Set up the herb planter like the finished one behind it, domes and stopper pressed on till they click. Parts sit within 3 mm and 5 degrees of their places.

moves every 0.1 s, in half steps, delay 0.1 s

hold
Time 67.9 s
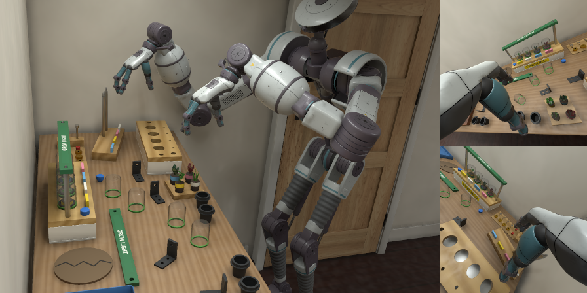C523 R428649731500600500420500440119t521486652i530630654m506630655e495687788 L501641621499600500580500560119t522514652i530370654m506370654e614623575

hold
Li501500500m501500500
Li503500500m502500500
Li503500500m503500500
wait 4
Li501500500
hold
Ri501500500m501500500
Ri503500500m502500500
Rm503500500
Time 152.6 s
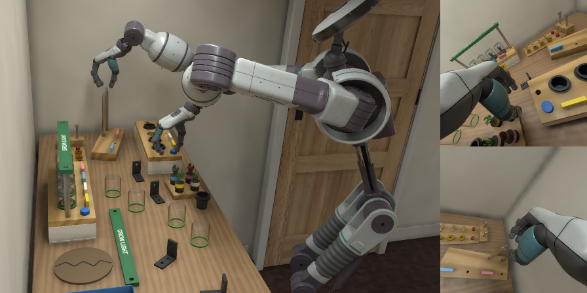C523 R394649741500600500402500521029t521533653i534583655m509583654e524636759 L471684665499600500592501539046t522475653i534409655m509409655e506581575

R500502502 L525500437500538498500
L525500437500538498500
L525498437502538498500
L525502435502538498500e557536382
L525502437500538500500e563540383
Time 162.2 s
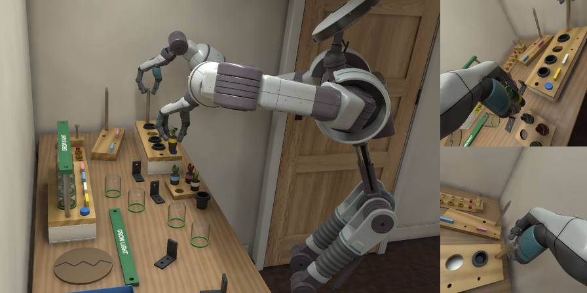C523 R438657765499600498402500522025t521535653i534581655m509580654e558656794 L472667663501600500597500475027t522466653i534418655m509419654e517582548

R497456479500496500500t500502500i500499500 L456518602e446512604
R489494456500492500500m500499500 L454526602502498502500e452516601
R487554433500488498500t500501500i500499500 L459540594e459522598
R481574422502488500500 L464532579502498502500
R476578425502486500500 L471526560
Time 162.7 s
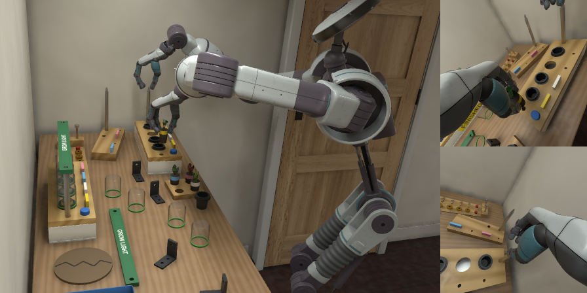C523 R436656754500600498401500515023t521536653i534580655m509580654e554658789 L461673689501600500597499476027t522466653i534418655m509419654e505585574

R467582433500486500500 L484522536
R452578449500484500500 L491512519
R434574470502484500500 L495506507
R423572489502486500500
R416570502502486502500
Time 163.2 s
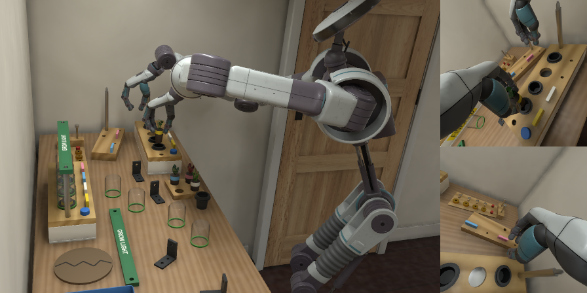C523 R425674741501600499400501503022t521536653i534579655m509580654e549664780 L457677696500600500597500477027t522466653i534418655m509419654e503589580

R420568506500488502500
R442562508500492502500
R467552504502494502500
R487538504
R497524504
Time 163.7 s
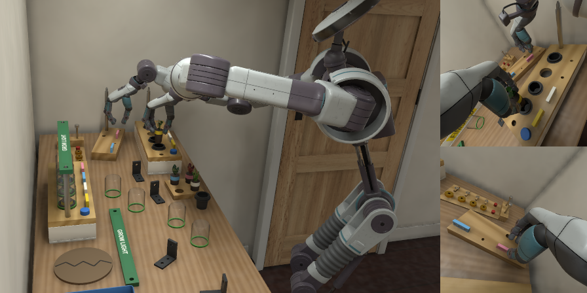C523 R408693741501600500400501493022t521537653i534579655m509580654e541664770 L457677696500600501597500477027t522466653i534418655m509419654e503589580

hold
hold
R500500500
R500502500
hold
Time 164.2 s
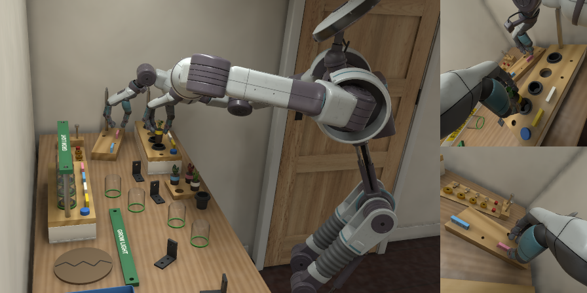C523 R408695742500600500400500493022t521537653i534579655m509580654e542665770 L457677696500600501597500477027t522466653i534418655m509419654e503589580

hold
hold
Re498516487
Re497534469 Le500494502
Re496542455
R498498498e495538448
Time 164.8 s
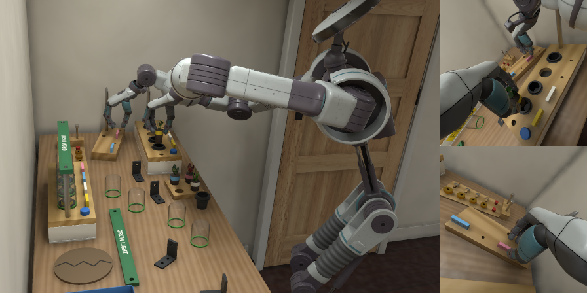C523 R408695742500600500400500493022t521537653i534579655m509580654e541670764 L457677696500600501597501477027t522466653i534418655m509419654e503588580

Re493536444
Re494534442
Re494530442
Re492524440
Re490522437
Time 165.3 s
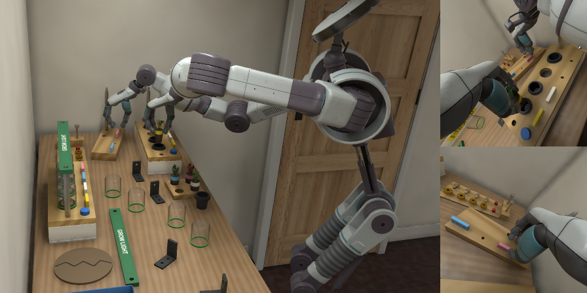C523 R408694742500600500400500493022t521537653i534579655m509580654e540677753 L457677696500600501597501477027t522466653i534418655m509419654e503588580

Re493516448
R500502498
hold
hold
hold
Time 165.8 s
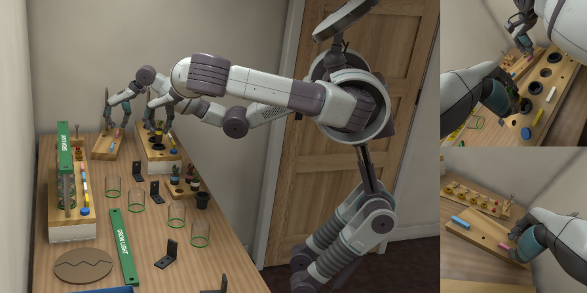C523 R408695742500600500400500493022t521537653i534579655m509580654e539681743 L457677696500600501597501477027t522466653i534418655m509419654e503588580

hold
R499514494e507504509 L501508496500500498500
R500528490500500502500e513508520 L503518492503500496500
R501538492e516512515 L503528494
R501532496t500501500i500497500m500499500e511510504 L500532498
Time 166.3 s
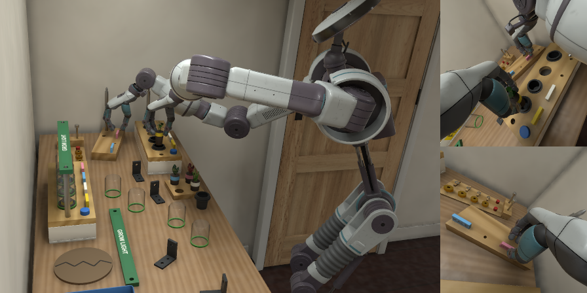C523 R408699740500600500400500493022t521537653i534579655m509580654e541682745 L458680695501600502597499477027t522466653i534418655m509419654e502590579

R500528498t500505500i500494500m500495500 L498538500
R500522498i500494500 L500544500
R500512500t500505500i500494500m500495500 L502538500
Rt500504500i500494500m500495500 L500524500
Rt500504500i500494500m500495500 L500512500
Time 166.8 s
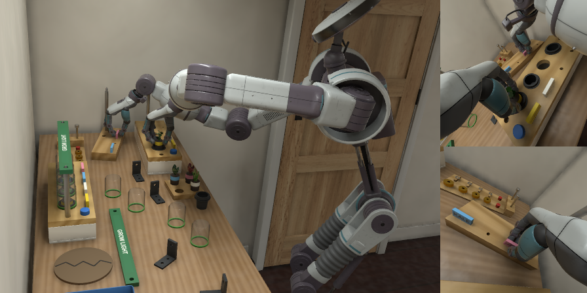C523 R408704740499600500400499493010t521542653i534572655m509574654e542684745 L458689695501600502597499477027t522466653i534418655m509419654e501595580

Rt500504500i500493499m500495500
Rt500501500i499498499m500499500
Rt500506498i499497499m500499499
Rt501510497i498496498m500497498
Rt501511496i499494497m499495497
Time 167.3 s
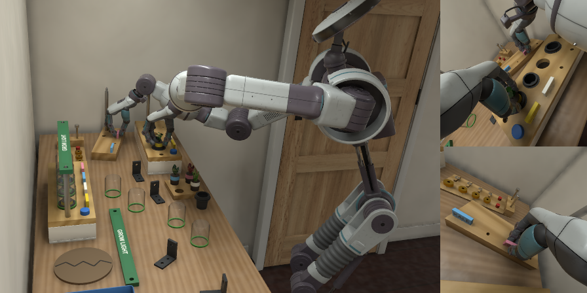C523 R408704740499600500400499493005t521544653i534569655m509571655e542683745 L458690695501600502597499477027t522466653i534418655m509419654e501597580

Ri499494498
Rt501511497i499493498m499494498
Rm500495498
hold
R500496500
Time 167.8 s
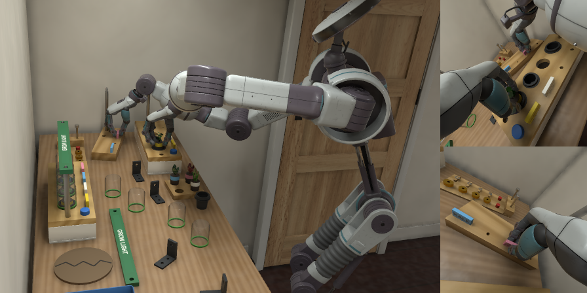C523 R408704740499600500400499493004t521544653i534568655m509571654e542683745 L458690695501600502597499477027t522466653i534418655m509419654e501597580

R500482500 Lt500499500
R500462498 L500494500t500501500i500499500m500499500
R500444500 L500478500e502484498
R500434500 L500462500t500501500i500498500m500498500e504472499
R502414500 L500448500t500502500i500498500m500498500e507464497
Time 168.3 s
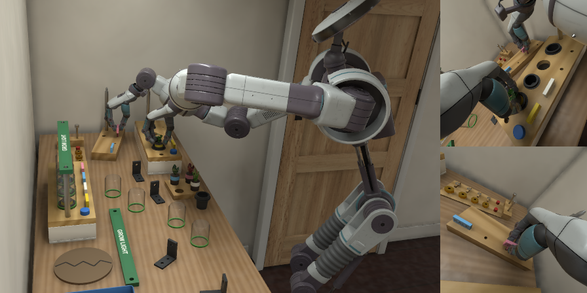C523 R408693740499600500400499493004t521544653i534568655m509571654e539680746 L457686695501600502597499477029t522467653i534417655m509418654e502593580

R506402501 L502438498t500505500i500495500m500494500
R531406507500496500500 L505432495500498500500t500506500i500495500m500494500
R560432514500492498500 L511438486500494500500t500501500i499500500m500499500
R587472525498488498500 L532464455498486500500t500501500i500499500m500498500e516468464
R600504529498486500500 L555492426498478500500t500503500i500496500m500496500e519482447
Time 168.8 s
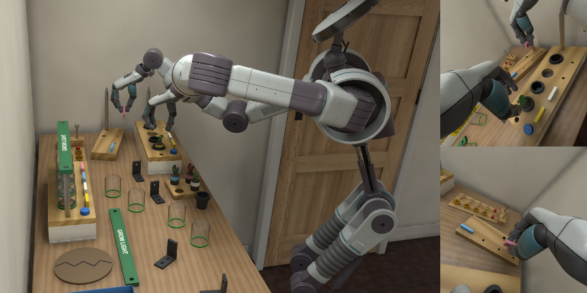C523 R416674742499600501401499490004t521544653i534568655m509571654e538676750 L459671693501600502598500480038t521472653i534413655m509413654e504587577

R608526531498484498500 L566512410500472500500i500496500e521496439
R609522529500484498500 L567520406500472500500e523498439
R609516529500484498500e576546543 L565520408498472500500
R607514528498484498500e570544540 L567522408498472500500
R589526525499486496500 L569532408496472497500
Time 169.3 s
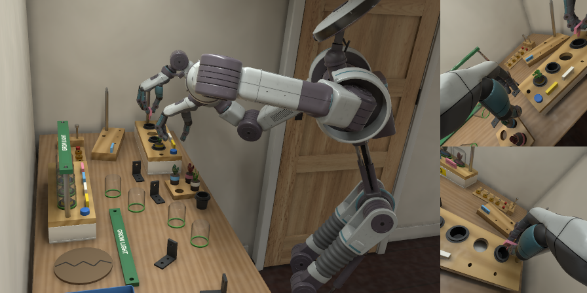C523 R445678750498600501403498476004t521544653i534568655m509571654e557690761 L476675670500600503600500504045t521475653i534409655m509409654e510584561

R561516521498490498500 L564522410496472499500e523506449
R535522510 L564528410496470499500e521508451
R516524503e518510503 L564530412498472500500e523514451
R504514499500498498500e508502499 L556526424498476498500e522516457
L541516440498482500500
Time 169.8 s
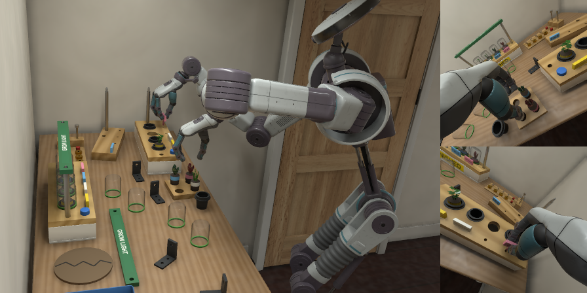C523 R456682753498600500405498470004t521544653i534568655m509571654e569697766 L494681645499600502595501531046t521475653i534409655m509408654e517589544

R502508500 L529520460496488497500
L516508478498492500500
L508502491
Rt502511497
hold
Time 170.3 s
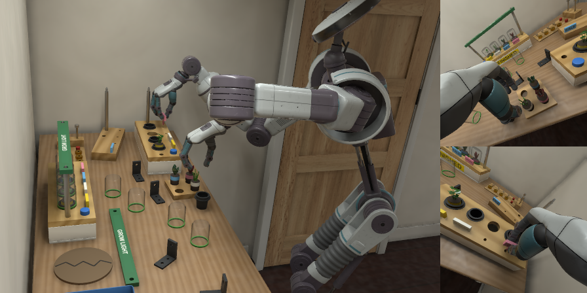C523 R456684754499600500405499470004t521544653i534568655m509570654e569698766 L499684639499600501593501537046t521475653i534409655m509408654e519591540

hold
R498502500500504498500 L497516506498500498500
R498504502500506498500 L496534510
R498504502500506500500 L498552510e481526525
R500504502500506500500 L499558506e484530522
R500504502502508500500 L500558502e487534516
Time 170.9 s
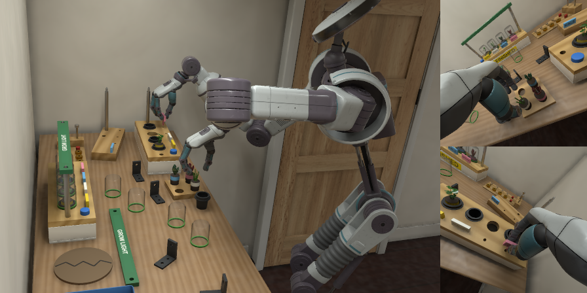C523 R456684754500600500404500473004t521544653i534568655m509570654e569698766 L499691640500600500593500537046t521475653i534409655m509408654e516594543

R500506500502508500500 L502556498t500497500i500502500m500501500e488530510
R500506500500506500500 L500540500t500493500i500506500m500505500e492526509
R498504502500506500500 L500524500e497518506
R500508502 L500510500t500495500i500506500m500505500
R502518500 L502506500m500505500
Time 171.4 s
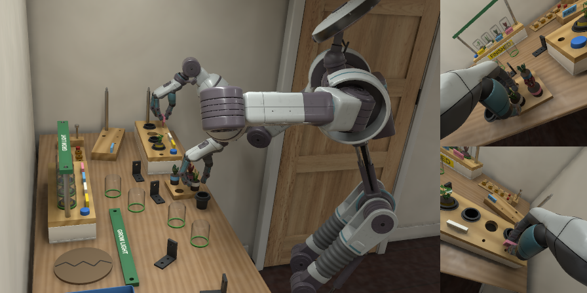C523 R456685754500600500402500479004t521544653i534568655m509570654e570699765 L498702640500600500593500537036t521469653i534414655m509412654e514601546

R500518500 Lt500498500m500501500
R498518500 Lt500494498i500503499m500501499
R500522500 Lt501490498i499505499m500502499
R500522500 Lt501492498
R500520500 Li499505499
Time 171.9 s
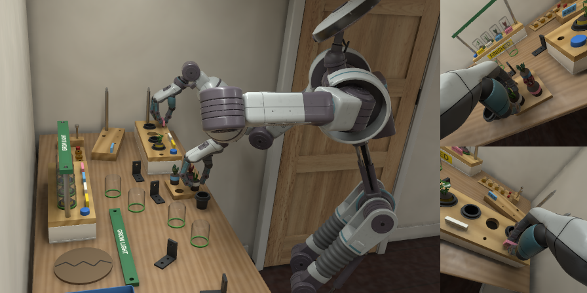C523 R456690754500600501402500479004t521544653i534568655m509570654e572700764 L499703640500600500593500537028t521465653i534417655m509416653e514602546

R500518500 Lt501496499i500505499
R500510500 Lm500501500
R500504500 Lt500499500
Li499503499m500499500
Lt501500500
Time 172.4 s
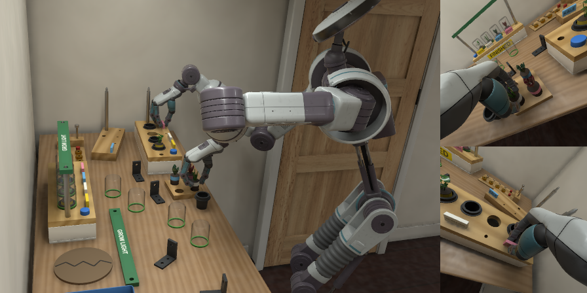C523 R456693754500600501402500479004t521544653i534568655m509570654e574702764 L499703640500600500593500537025t521464652i534418655m509419653e514602546

Rt502508498i499495499m499496499 Lt501500500m500498501
Rt501503499i500498499m500499499 Li500501500
R500500500t500499500i500501500m500501500 Li500501500
hold
Rt500499500i500501500m500501500
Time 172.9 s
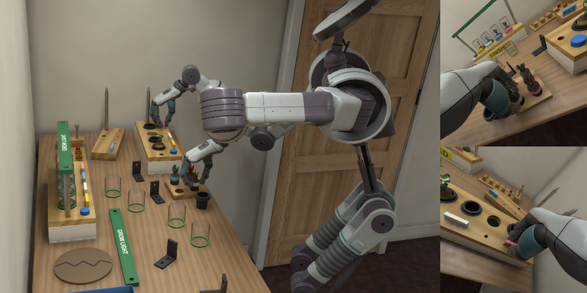C523 R456693754500600501402500479006t521543653i535569655m509571654e574702764 L499703640500600500593500537028t522465653i534418655m509416654e514602546

Ri500501500m500501500
R500496500 L500498500t500499500
R500484500t500496500i500505500m500504500 L500482500
R500468500t500493500i499510500m500507500 L500464500
R502450502t500495500 L500444500t500499500e510464492
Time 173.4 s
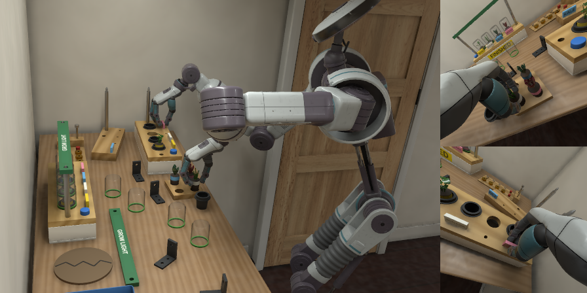C523 R456690754500600501402500479016t521539653i534575655m509576654e572700765 L499699640500600500593500537028t521466653i534418655m509416654e514600545

R507444505500504498500i499505500m500503500 L500430500e514454492
R531452522500514498500 L495414507e514446488
R554464540500526500500 L489404516500504500500t500499500e514440498
R570478551498532500500 L477414539498510500500e502448513
R566466552498532502500 L461418562498514500500e492448535
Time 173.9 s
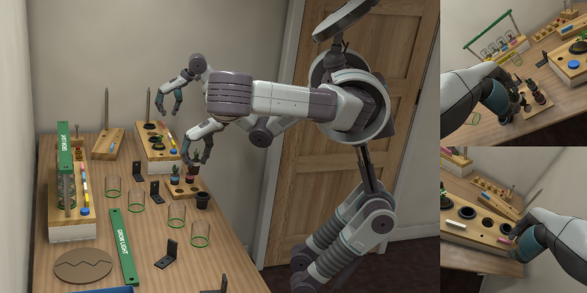C523 R464680760500600501400500492022t521536653i533580655m509579654e572699768 L497680643500600501594500535029t521466653i534418655m509416654e517589544

R556478542500526500500e529508511 L452442577498518498500e481464550
R537478531500518500500 L443450584500520500500e479466553
R526496517501512496500 L443468586500522500500e476482557
R514488511500508498500 L440462589502522502500e478482557
R507494505 L444470590502522500500e478488559
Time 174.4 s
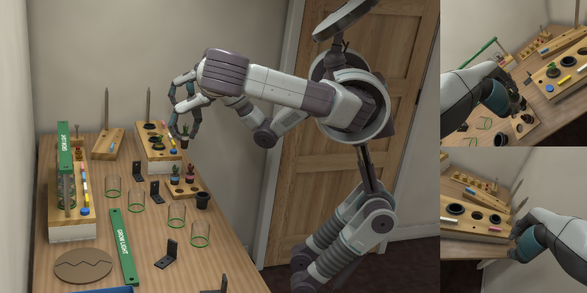C523 R475674768500600500401500511022t521536653i533580655m509579654e579701771 L482664666500600499599500516029t521466653i534418655m509416654e512578559

L444476590502522500500e478494559
L442478591502522502500e477496561
L440486591502522502500e479500563
L439492593502522500500e479510565
L439496593504522501500e479516565
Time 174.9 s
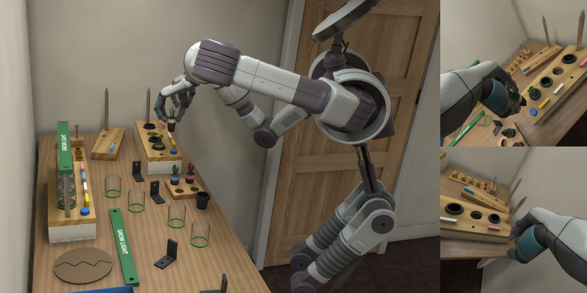C523 R476674769500600500401500512022t521536653i533580655m509579654e578701771 L468659688500600499600500498029t521466653i534418655m509416654e507577573

L441506593504522503500e481518566
L444520588502522502500e480528570
L448538578502518502500e481538564
L459570562502514502500e480554555
L475576536502510502500e486546534
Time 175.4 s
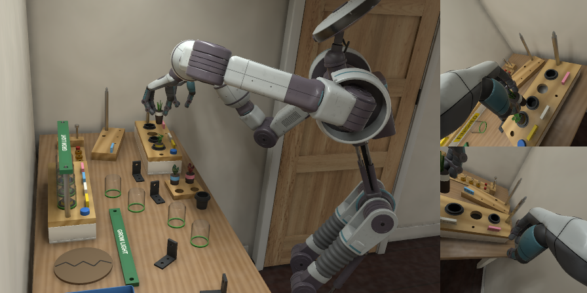C523 R476674769500600500401500512022t521536653i533580655m509579654e579701771 L454664710501600500598499480029t521466653i534418655m509416654e502582592

L487562514
L498546502
L500528498
L500512500
L500506500502500500500
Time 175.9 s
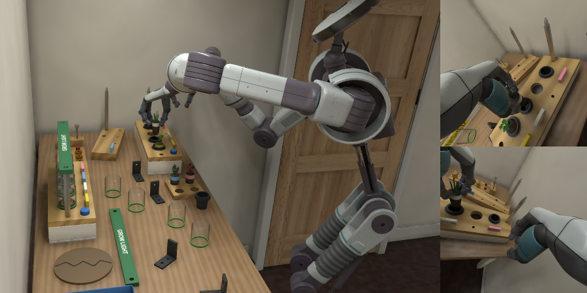C523 R476673769500600500401500512022t521536653i533580655m509579654e578701771 L452676714500600500597500477029t521466653i534418655m509416654e499591597

L500502500
hold
hold
hold
L500502498496500499500
L500506498494500501500
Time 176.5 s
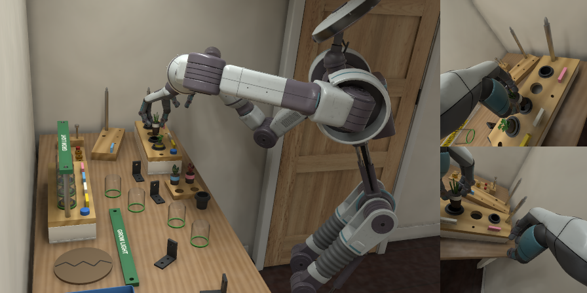C523 R476674769500600500401500512022t521536653i533580655m509579654e579701771 L452677714500600501597501477029t521466653i534418655m509416654e499592597

L500510498494500501500
L500514498494500501500
L500522498
L500530500e498508510
L500540500498500500500
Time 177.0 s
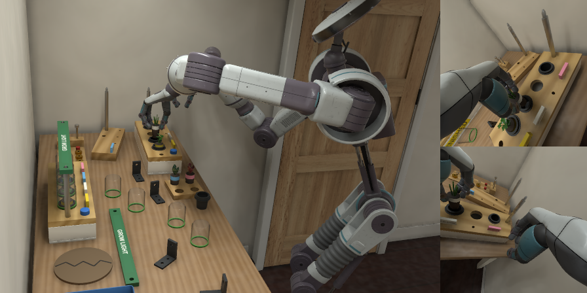C523 R476674769500600500401500512022t521536653i533580655m509579654e579701771 L452681713499600496597500477029t521466653i534418655m509416654e499593600

L500542500
L502540500500500500500
L500526500
L500512500
hold
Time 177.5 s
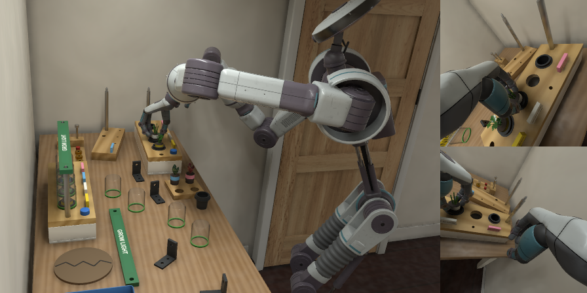C523 R476674769500600500401500512022t521536653i533580655m509579654e579701771 L451690713499600495597500477029t521466653i534418655m509416654e498598601

hold
hold
L498498500i500501500
L498494500t500499500i500501500
L500480500t500501500i500499500
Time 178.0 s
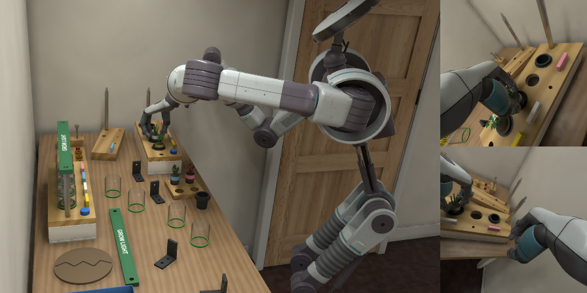C523 R476674769500600500401500512022t521536653i533580655m509579654e579701771 L451690713499600496597500477029t521466653i534418655m509416654e498598601

L500466500m500499500e503478494
L500450500t500501500i500499500m500498500e505466495
L500440498t500502500i500498500m500497500e507460497
L500434498t500506500i500494500m500494500
L499438492t500502500i500499500m500499500
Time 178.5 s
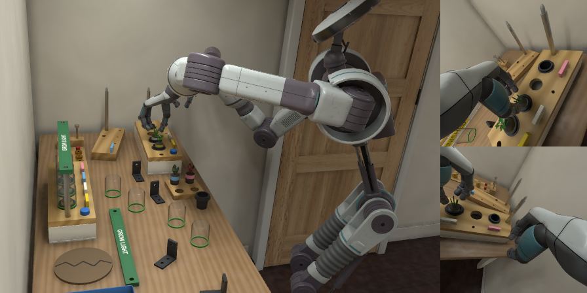C523 R476673769500600500401500512022t521536653i533580655m509579654e579700771 L452678713499600496597500477033t521468653i534416655m509414654e500589599

L500462455t500503500i500497500m500497500
R496500497 L496484416t500505500i500495500m500495500e512482421
R485502483 L494500391502500498500t500509500i500491500m500491500e516492397
R467504466500498500500 L497506388t500511500i500490500m500490500e520498394
R446510446500496500500 L497510388t500511500i500489500m500490500e524504397
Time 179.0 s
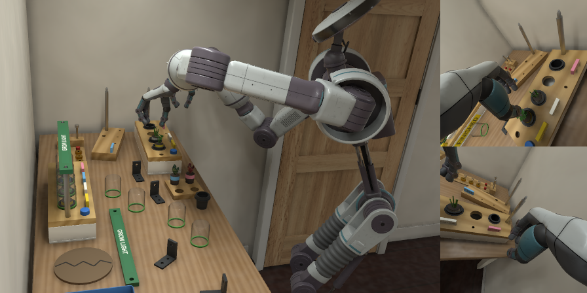C523 R475674768500600499401500512022t521536653i533580655m509579654e578701770 L451671699499600496597500476048t521476653i534408655m509406654e502586585

R429514431500494500500 L496508394502500500500e530502398
R422520424502494500500 L496516392m500497500e531512402
R420518421502492502500 L496516392e537510401
R420518421500492502500 L498516392500500498500e541512404
R418512423500494502500 L496512392502500498500e544512410
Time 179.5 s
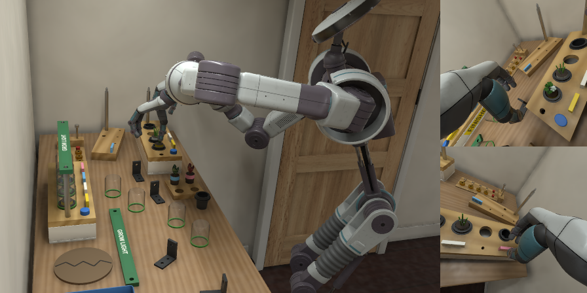C523 R455678748500600500400500506022t521536653i533580655m509579654e563697758 L450675667499600498597501476069t521486653i534397655m509397654e512588553

R420522421500494500500 L498524392e545520412
R418516421500494502500 L496518394e551514413
R418512421500494502500 L496516394502500500500e554512420
R422522420500494502500e455472468 L500526392e556522420
R420518421499494504500e456462482 L496522392e560522425
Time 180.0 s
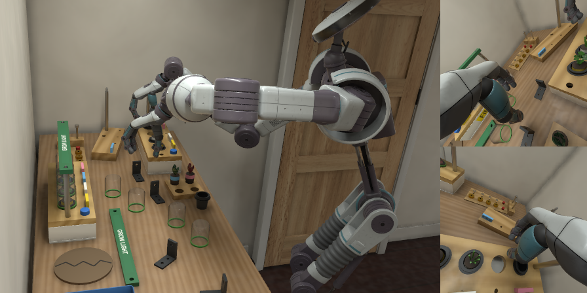C523 R433683727501600500400501500022t521536653i533580655m509579654e549691746 L450680638499600499597501476069t521486653i534397655m509397654e526593530

R420516423499494504500e455452490 L496522394e561520429
R420518423500494502500e451448490 L498522396502500498500e562520434
R423522428500494502500e452446494 L497524400e561520439
R440530445e470460499 L496524416e548518456
R463536465499498504500e486474510 L498522443e531514471
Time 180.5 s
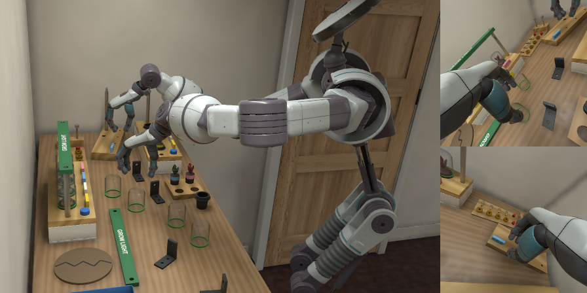C523 R413688707501600501400501495022t521536653i533580655m509579654e537678744 L449686611500600500597501476069t521486653i534397655m509397654e542599514

R484538487498498502500e500492514 L501522472e515510486
R494526501 L502518490500498500500
R500514502 L500510500
hold
hold
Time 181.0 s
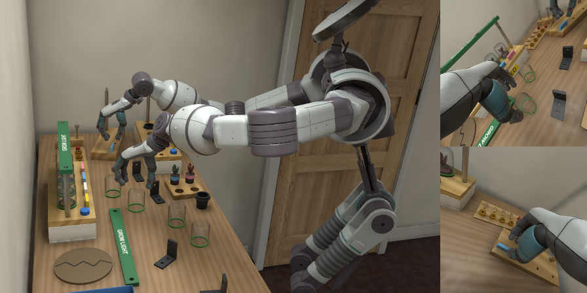C523 R410694705500600500400500494022t521536653i533580655m509579654e536677745 L449690605500600501597501477069t521486653i534397655m509397654e543600512

hold
hold
hold
hold
hold
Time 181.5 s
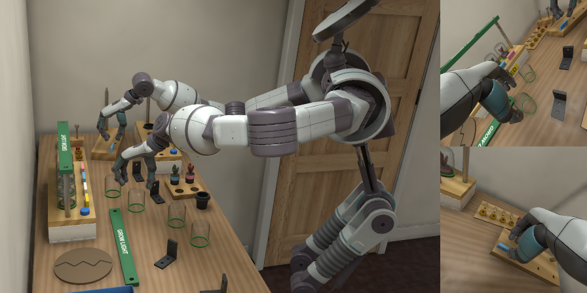C523 R410694704500600500400500494022t521536653i533580655m509579654e537677745 L449690605500600501597501477069t521486653i534397655m509397654e543600512

R501512496 L501512504
R501524492 L500524510
R500532490 L500538510
R499528492500500502500 L499544506
R501526496 L500542502e491514507
R502524498t500503500i500496500m500498500 L502536500t501497500i500501500m500502500e493510505
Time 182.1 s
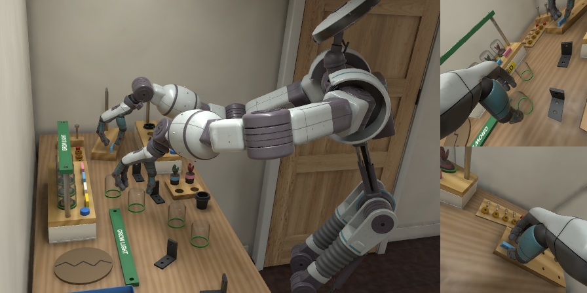C523 R410700703499600500400499494022t521536653i533580655m509579654e539680744 L449699607500600501597500477069t521486653i534397655m509397654e540604514

R500518500t500506500i500493500m500495500 L500524500t501494500i500505500m500505500e495506503
R500516500t500506500i500493499m500495500 L502520500t500491500i500508500m500508500e495508503
R498508502t500506500i500493499m500495500 Lt500490500i500510500m500510500e498504502
R500502500t500505500i500494500m500495500 Lt500499500i500501500m500501500
Rt500505500m500495500 Lt500496499i500501499m500501499
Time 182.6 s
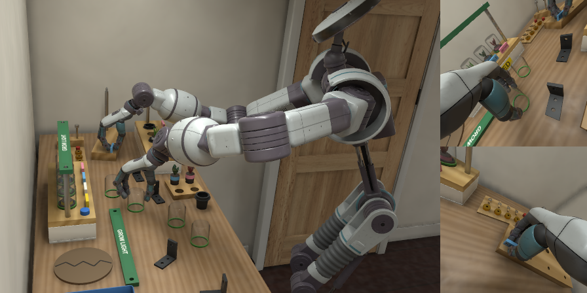C523 R410704703499600500400499494008t521543654i533571655m509573655e539681744 L449703607500600501597501477053t521478654i534405655m509405655e539605515

Rt500501500i500499500m500499500 Lt501492498i499503499m500502499
Rt501506498i500498499m500499499 Lt501491498m500504499
Rt501510497i499496498m499497498 Lt500491499i499506500m500506500
Rt501512496i499495498m499495497
Lt500491499i500506499m500505499
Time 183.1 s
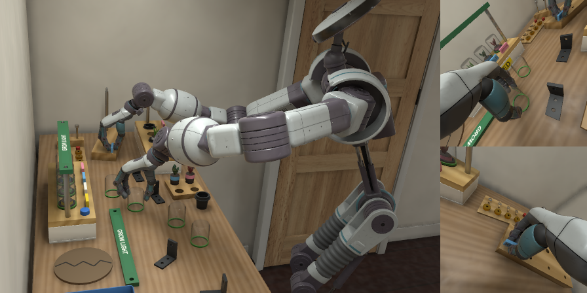C523 R410704703499600500400499494005t521545654i534570655m509572655e539681744 L449703607500600501597501477051t522476653i533405654m509405654e540605515

Ri499494498m500494498
Ri499493498
Rt501511497
hold
R500498500
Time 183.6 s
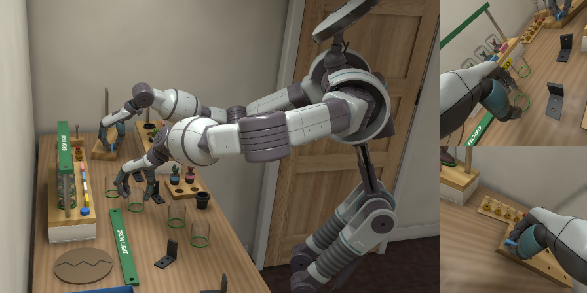C523 R410704703499600500400499494004t521545653i534569655m509571655e539681744 L449703607500600501597501477050t521477653i534406654m509406654e540605515

R500482500
R500462500
R500446500
R502438500
R506420503500498500500
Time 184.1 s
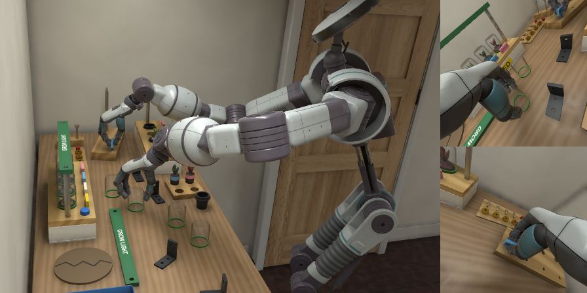C523 R410696703499600500400499494004t521545653i534569655m509571655e537678744 L449703607500600501597501477050t521477653i534406654m509406654e540605515

R513406508
R538410525500494498500
R564428539500492498500
R580446552500490498500 L500500500500500502500
R587462558500488498500e544514573
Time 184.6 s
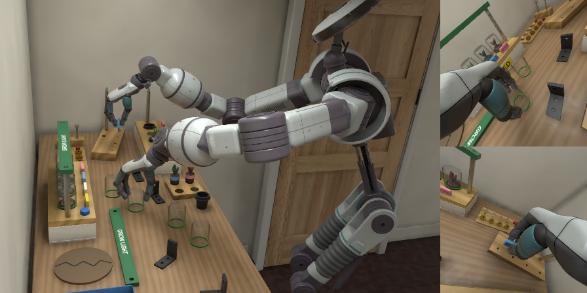C523 R417676707499600500401499490004t521545653i534569655m509571655e537674751 L449703607500600501597501477050t521477653i534406654m509406654e540605515

R591478560500488498500
R593492561498488498500
R593510559499488496500
R593524559501486496500
R591536558500488498500
